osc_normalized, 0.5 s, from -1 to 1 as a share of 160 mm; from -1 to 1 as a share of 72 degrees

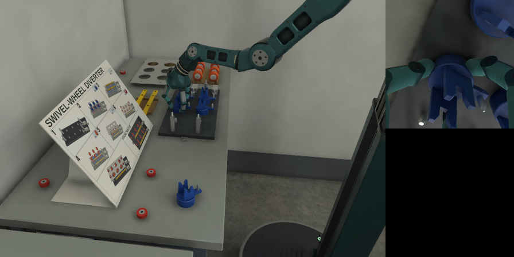R 610 -79 36, 1 1 -100, -97 -24 -2, 43, tips 0 -29 152, 25 15 151, -27 16 152. Base. Camera 152 900 632, 31 -78 -55, -93 -38 1

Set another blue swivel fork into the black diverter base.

[0.000, 0.000, -0.004, 0.000, 0.000, 0.000, 0.34, 0.000, -0.132, 0.051, 0.154, 0.090, 0.071, -0.162, 0.128, 0.091, 0.000, 0.000, 0.000]
